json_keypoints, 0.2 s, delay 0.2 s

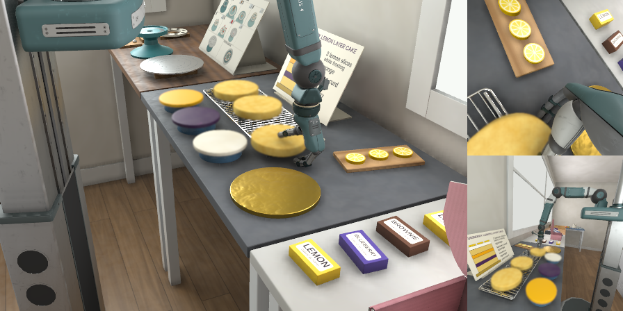R 510 142 880, -30 52 -80, 40 -69 -60, 61, tips -4 -19 117, 21 57 125, 4 57 126. Camera 269 -979 1469, 6 89 -46, 100 -7 -1
{"arm": {"points": [546.3, 79.6, 976.0, 493.8, 170.1, 904.6, 525.8, 114.1, 855.9], "thumb": [-3.7, -18.8, 117.2], "index": [20.8, 56.8, 125.4], "middle": [3.9, 57.2, 125.6]}}

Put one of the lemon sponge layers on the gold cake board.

{"arm": {"points": [531.4, 103.8, 973.4, 479.0, 194.6, 902.3, 511.2, 138.5, 853.2], "thumb": [-3.8, -18.8, 117.6], "index": [20.8, 56.7, 125.4], "middle": [4.0, 59.2, 125.7]}}
